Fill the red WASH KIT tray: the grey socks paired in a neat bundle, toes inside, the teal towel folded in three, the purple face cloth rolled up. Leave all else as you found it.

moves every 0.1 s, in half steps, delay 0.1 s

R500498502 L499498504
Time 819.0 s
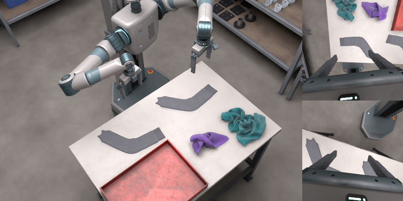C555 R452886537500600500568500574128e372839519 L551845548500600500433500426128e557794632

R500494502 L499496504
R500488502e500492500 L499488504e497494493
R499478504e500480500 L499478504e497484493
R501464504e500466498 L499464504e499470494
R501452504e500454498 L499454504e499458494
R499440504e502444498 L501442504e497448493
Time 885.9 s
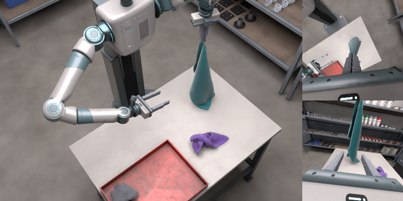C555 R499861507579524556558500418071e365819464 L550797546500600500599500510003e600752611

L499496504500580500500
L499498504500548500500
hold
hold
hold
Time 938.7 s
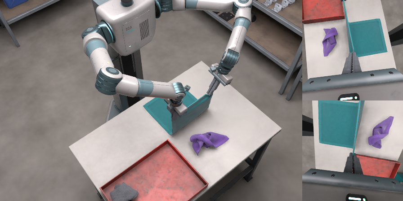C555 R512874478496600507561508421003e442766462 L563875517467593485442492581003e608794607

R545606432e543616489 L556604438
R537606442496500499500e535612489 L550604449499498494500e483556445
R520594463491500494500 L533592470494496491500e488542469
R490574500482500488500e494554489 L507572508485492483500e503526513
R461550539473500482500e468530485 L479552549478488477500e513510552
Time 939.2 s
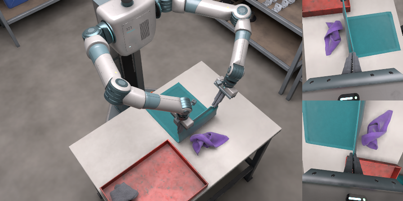C555 R519893468497600505561506421003e447782460 L570893507468593484441494581003e606804600

R441538567468500479500e451530479 L457538577473486474500e521500576
R432534580466500476500e455532482 L444534590471484473500e518500578
R431540583466500476500e470544487 L440538591471484473500e513520572
R434550580466502476500e480570488 L440548588470486475500
R437560575468502477500e483608492 L446558581472486478500e505544546
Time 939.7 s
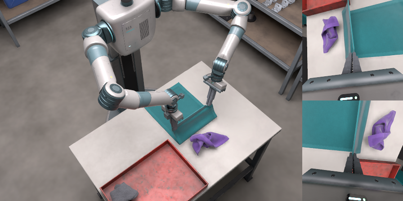C555 R509901481512598485560481423003e439789457 L561901521485592464435518574003e609807614

R445568566474502480500e488624497 L454566570476486480500e492600558
R453574557477502483500e497626505 L460572561479488483500e485610550
R459580547481502486500e506616511 L466578554485490485500e479620549
R465574540484502488514 L476572546486492487513e478596536
R473552529487502493500 L485550534490492490500
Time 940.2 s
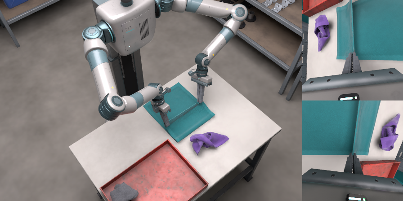C555 R500915493524592470556461427009e438811457 L552915532497586450434536566003e607826624

R482524525491500494511 L485520523491494492522
R483496521 L486494517497498497500
R481476523500500500500 L481474523504500501500
R472454535509500506500 L473454533515504507500
R463442549516500512500 L461442547529506510500
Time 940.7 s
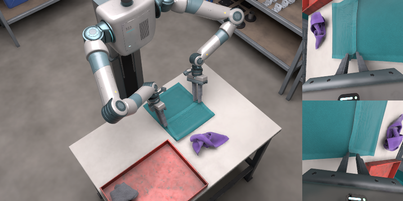C555 R496917497526590466555457428028e439815458 L549917537501585448434540563028e606828627

R449446569521500517500e503454495 L449446567541506511500
R439458585526500522503e509464498 L435458584549508508500
R430472598529500527500e516476501 L426472599556508506500
R425480605532500531500e523484507 L422478606559510502503
R424482608532500533500e525490505 L421482610561510501500
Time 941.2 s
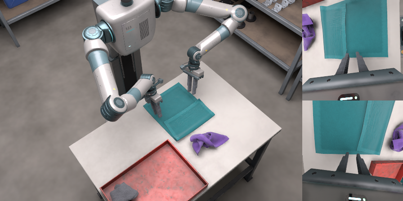C555 R486909512514597480559475423031e440809457 L538909551494596473435517574029e608818615

R422482608533500536500e525496507 L421482610561510501500
R421484610533502536500e527504510 L421484612564510499500
R430484600530502533500e525508509 L427484601558508496500
R450488571522502523500e515506505 L450488571542506495500
L471492541
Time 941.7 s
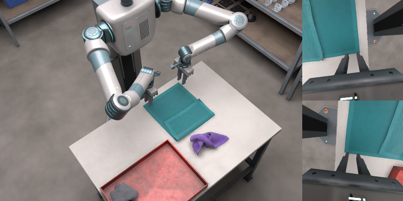C555 R472906532492600501561505421031e446809459 L524906571493599512439487578031e602817594

hold
R494498507
hold
hold
hold
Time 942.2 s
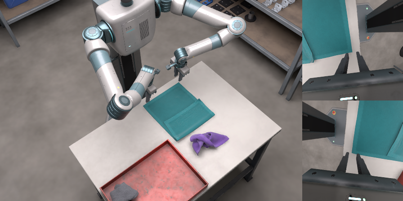C555 R469905535488599505560511421031e446809459 L522905575495598519440482578031e601817591

hold
R498500500 L496500499
R498502500 L497500497
hold
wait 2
R498506502500500498500 L498506502498500500500
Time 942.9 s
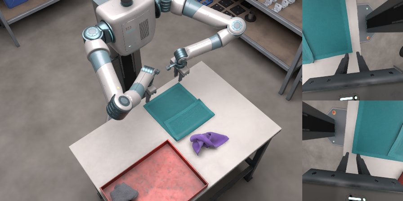C555 R469906535488599505560511421031e446810459 L521905574495598519440482578031e601817591

R500542502496500489500 L498542500486500497500
R500582502492500480500 L500582500475500493500
R500600502490502478500e473594511 L500600500469500491500e492582537
R500592502e477582511 L500592500469500491500
R500564502496500489500 L498564500477502495500
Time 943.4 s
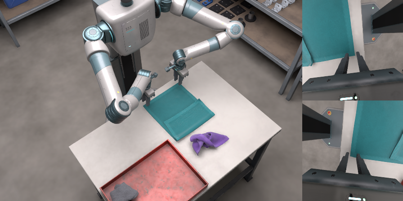C555 R470919535498600501560502420031e442822461 L522919574499600506440495579031e599828595

R500538502497500495469 L498538502486500497469
R500518500498500498500
hold
hold
R498498500 L500500500502500500500
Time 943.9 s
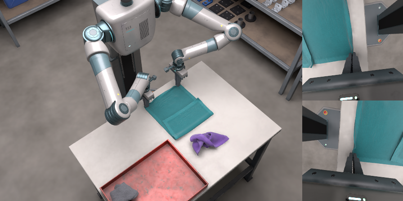C555 R470923535500600500560500420004e441826461 L521923574500600499440501580003e599832598

R506462489503500503500 L508464490507500504500
R518422473507500506500e496410479 L520422476513500507500
R532390456509500506500e488372471 L534390456513500507500
R541382443510500508500e482354472 L543380444509500506500
R554392430512500509500 L554392430509500506500
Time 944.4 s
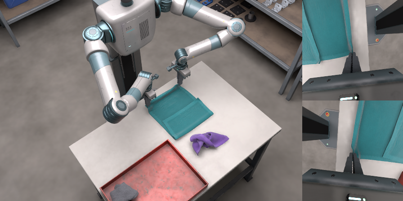C555 R474910529497600504560504420004e440811457 L526910568497600505440494580002e603818596

R565408418514500511500 L563408417510500508500
R573428407516500512500 L571430407514500511500
R578450402518500512500 L577450400516500514500
R579476398518500512500 L579476398517500514500
R579502398518500512500 L579502396517500514500
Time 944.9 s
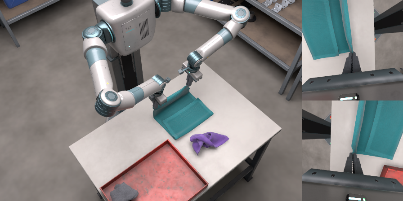C555 R488897511489598514559518421004e435794455 L540897550489598514441482579002e605803596

R579526398518500512500e529530508 L577526398517500514500e480514451
R577546400518500512500 L577544400516500512500e472528439
R573556405516500512500 L573556405516500512500
R568562410516500512500 L568562412514500511500
R562564421514500509500 L562564421512500509500
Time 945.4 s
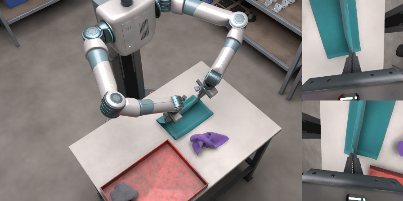C555 R504905492480594526557533424003e442803457 L555905531480594526443467575002e600808585

R554564428512500509500 L556566430510500508500
R549566435509498508500 L551566435511500506500
R544562440509498508515 L545562442509500506515
R532544456 L533546458507500504500
R521520470502500502525 L520522474504500501514
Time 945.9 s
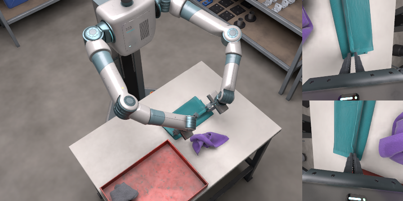C555 R514917478475591534555542428003e455816464 L565917518474591533445458572017e590819573

R514492481497500497500 L514492481499500496500e485496476
R514468483493498494526 L512468482493500492500e499476487
R517446479490494490500 L515446479490494490500e510460500
R514434481487486485504 L514436481488486487505e519452514
R506444493488468481500 L506444493490468488500e528458531
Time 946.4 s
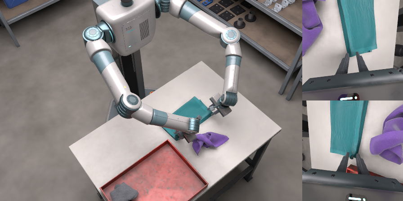C555 R517911474478593530558537428033e455812464 L569911513477593529442463572033e591815572

R494458507490450478505 L494458507493450486505e534468542
R485474521493434474500 L483474521495434487500e538474553
R480484528496426472504 L476482526496424489504e537478557
R477488532496422472500 L473488531498420489500
R474490533498422473505 L473490531498420489504
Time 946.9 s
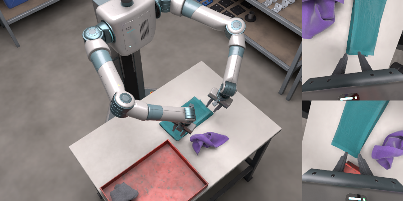C555 R515906477485597517588521457042e448805459 L566906516476596516414472543042e598808583

R474490535498422473500e460484485 L473490531498420489500
R474490533498422473504e458482485 L473490533498420489505
R476490536496422472500e458482485 L471490533498418489500
R474490535496422472505e454492486 L471490533498418489504e519486543
R474490535496420472500e454498486 L471488531498418489500e516486540
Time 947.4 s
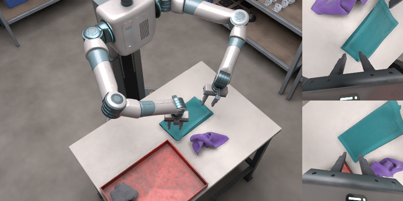C555 R511905483496600509600503508056e439801456 L561905522480598502402480492055e604804593

R476488534498420473504e450496487 L473488531498418489505e513480534
R474492533498420473500 L471490533498420489500e509488524
R477492532497426475500 L473490529498424491500e506490518
R482492525498446481500 L479492522499444494500
L487496514498466498500
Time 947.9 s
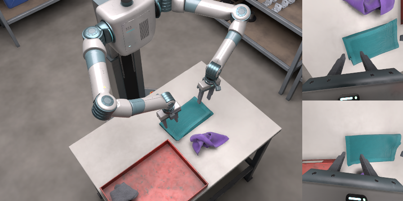C555 R506903489510599508582487556060e428800454 L556903528488599492418486445060e606801599

hold
hold
hold
hold
hold
hold
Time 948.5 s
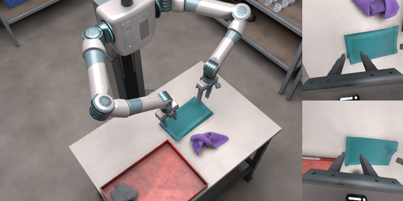C555 R506903490511599509579486560060e427800454 L556903528489599491421486440060e606801599

hold
R498496502 L500496502
hold
hold
L498498502
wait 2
R503534495500496500500 L498534502500496498500
R506566489500492500500 L498566502500494498500
R507590487500492500500 L497588503500492500500
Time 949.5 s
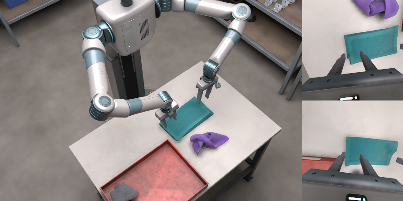C555 R506904490511599509578486560060e428803454 L556904528489599491422486439060e606804599

R506590489498494500500 L500588502500494500500
R503578495498496500500 L498578502e489548485
R502564498498498500496 L498566502500498500496e489536483
R502544502 L496544501e491526486
R503526505500500500481 L495524497498500500481
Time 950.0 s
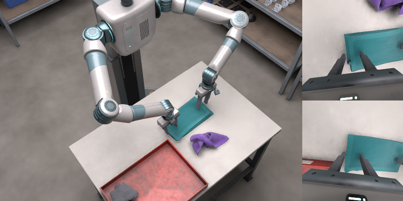C555 R507920488510599509576486563056e431813455 L556921528489599491424486437056e604813596

R508512510 L489510494
R510506510500500500490 L486506491500500498490
R515506515500500500490 L482506488500500500490
R516506514500500500490 L482508488502500498490
R514506513 L486508491
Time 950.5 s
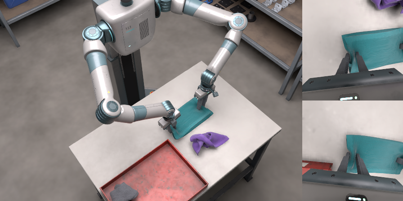C555 R510922490511599509576486563019e433814456 L553922526489599490424485437019e603814594

R508508510500500500490 L489508494500500500490
R505508507500500500491 L493508496500500500490
R501508504500500500494 L496510499500500500493
R501508504500500500493 L496510501502500500493
R499508504500500500494 L498510502502500500494
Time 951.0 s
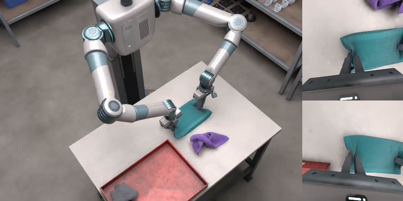C555 R511922491511599509576486563011e434814457 L552922525489599490424486437012e602814593

R500508502500500500495 L498510502502500500494
R500502502500500500495 L498504502500500500494
R498468502 L498470502
R498428502e496448491 L500428502e509452506
R498392502498500500500 L500392502498500498500
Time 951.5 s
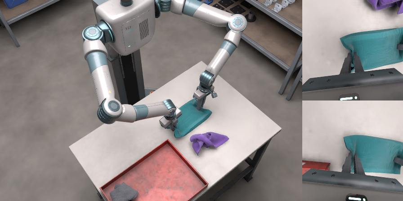C555 R511920491511599509576486563009e434812456 L552920525489599490424486437011e603812593

R495370503496502499500 L499370504497502497500
R491362504493504496500 L501362504495502495500
R491362506491506494500 L502362502491504492500
R492362507490508492500e478446495 L502362498490504492500e508416522
R493372505490508492500e478418499 L502372498490504492500
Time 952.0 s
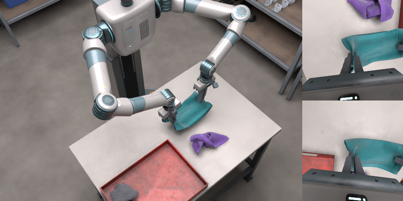C555 R510896491514599505577486562009e429795454 L553896525492599487423486438010e606797598

R493406503491506494500 L500406498
L500446502
L500476502498502498500
R498492502
hold
